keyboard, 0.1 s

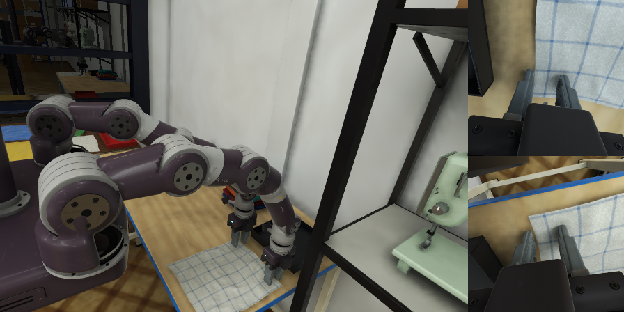R 202 695 635, -1 100 0, -83 -1 -56, 32. L 96 691 782, 1 100 0, -82 1 -57, 32. Base. Camera 711, 5 41 91, 99 -11 0

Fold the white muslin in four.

R> d1 f1 L> f1
